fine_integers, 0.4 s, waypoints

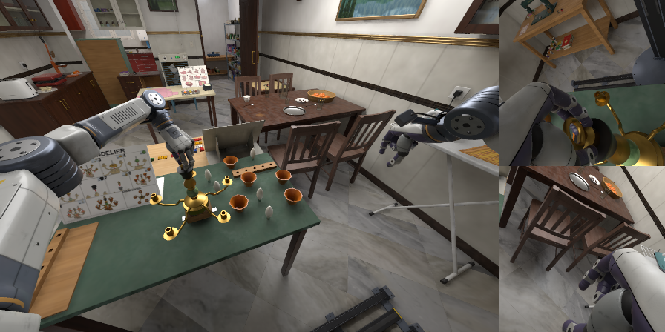R 542 -418 1178, 9 -2 -100, 98 -17 9, 26, tips 15 18 124, 15 76 125, 7 43 74, -10 40 66, -21 39 59. L 610 240 1093, 0 -1 -100, 57 82 -1, 20, tips 15 -29 124, 24 -64 125, 6 -64 125, -10 -43 56, -22 -41 51. Base. Head 0 40. Camera 136 0 1479, 77 0 -64, 0 -100 0
54191,-41850,117848,23460,19796,889,2621,1496,1809,12419,1519,7553,12520,653,4307,7400,-980,4043,6614,-2099,3887,5950,60980,24023,109289,9443,29866,-196,2045,1494,-2870,12380,2360,-6430,12521,588,-6400,12510,-1037,-4324,5606,-2187,-4146,5104,0,0,0,-18,6933

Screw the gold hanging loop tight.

54088,-41777,117850,23460,19800,900,2749,1482,1806,12419,1513,7588,12570,653,4306,7408,-984,4064,6577,-2160,3865,5971,60922,24071,109421,11898,29016,-77,533,1331,-4302,11968,2245,-5624,12290,563,-5597,12179,-968,-4278,5577,-2147,-4147,5103,-7,13,-2,-18,6934
